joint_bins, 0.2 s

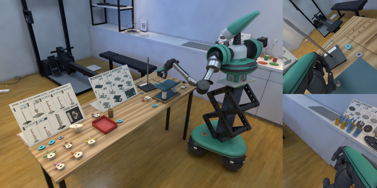R joints 114 78 -116 116 -134 63 -72, 546 -363 169, 27 22 -94, 64 -77 1, 34, tips 16 13 110, 15 80 110, 6 44 74, -10 40 66, -21 39 60. L joints -26 42 56 120 61 -77 -2, 350 531 161, 1 0 -100, -98 -18 -1, 2, tips 18 -34 106, 18 -58 108, 6 -44 67, -10 -41 59, -22 -41 53. Torso joints 212. Base. Camera -1009 1512 940, 76 -43 -49, -49 -87 1

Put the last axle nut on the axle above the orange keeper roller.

128 128 128 128 128 128 128 90 128 128 128 128 128 128 128 128 128 128 128 128 128 128 128 123 113 130 134 110 130 145 0 128 128 128 128 128 128 128 128 128 128 128 128 128 128 128 128 128 128 128
